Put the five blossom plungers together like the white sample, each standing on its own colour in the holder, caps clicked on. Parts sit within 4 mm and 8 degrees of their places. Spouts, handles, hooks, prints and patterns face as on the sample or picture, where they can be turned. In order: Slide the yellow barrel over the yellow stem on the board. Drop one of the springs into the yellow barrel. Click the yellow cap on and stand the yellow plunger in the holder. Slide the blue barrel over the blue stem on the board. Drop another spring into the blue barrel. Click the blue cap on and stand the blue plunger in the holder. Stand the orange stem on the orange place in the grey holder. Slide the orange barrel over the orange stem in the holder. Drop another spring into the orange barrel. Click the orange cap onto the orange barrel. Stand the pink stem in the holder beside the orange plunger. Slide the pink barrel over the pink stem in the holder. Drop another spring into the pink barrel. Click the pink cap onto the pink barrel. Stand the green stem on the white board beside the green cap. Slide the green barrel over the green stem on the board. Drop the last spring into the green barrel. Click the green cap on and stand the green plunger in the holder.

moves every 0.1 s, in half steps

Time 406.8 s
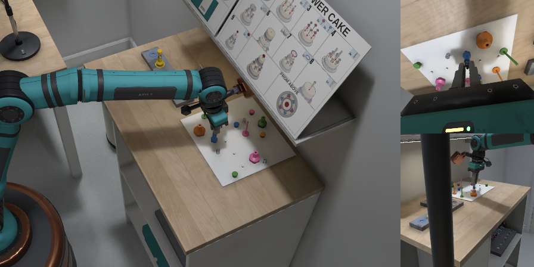C553 R525839513512599506456500590010

hold
hold
hold
R497498500500500500522
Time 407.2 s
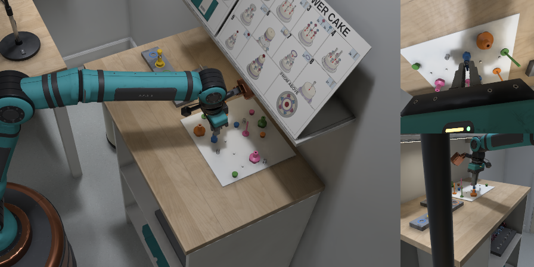C553 R525841514513599506456500590010

hold
hold
hold
hold
R503484503501500496500
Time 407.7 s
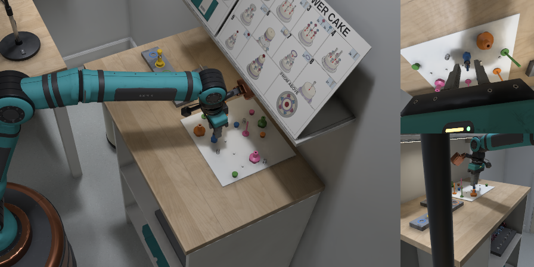C553 R525841513512599506456500590032

R510470504504500490500
R524464513508500483500
R538468524513500476500
R545482537513500476500
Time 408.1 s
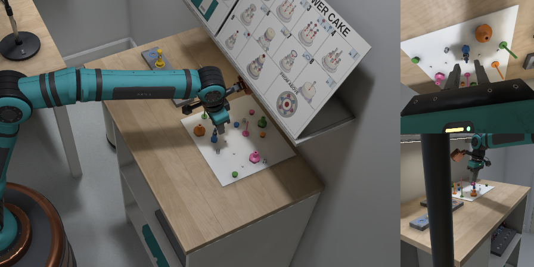C553 R528837515520598510456500590032

R550498546511500477500
R555518555507500484500
R561538560504500490500
R558546558503500494500
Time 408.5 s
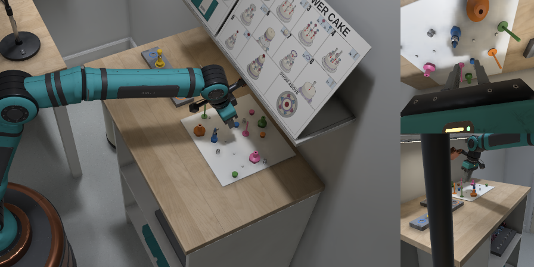C553 R538839523529595515456500590032

R548544548
R533532530
R517522517
R507512507
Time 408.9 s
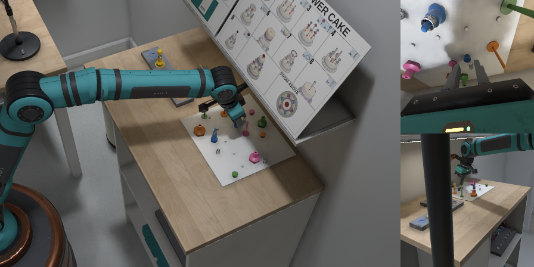C553 R544845529530594515456500590032

hold
hold
hold
hold
R499502501
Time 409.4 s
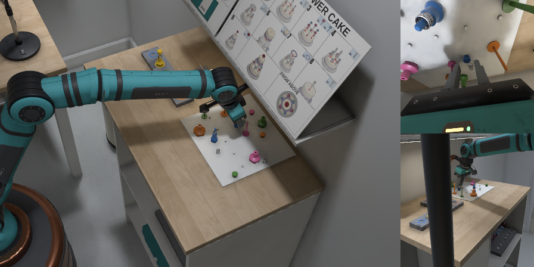C553 R545846529530594515456500590032

R499512501
R497520503
R496522501
R496518501
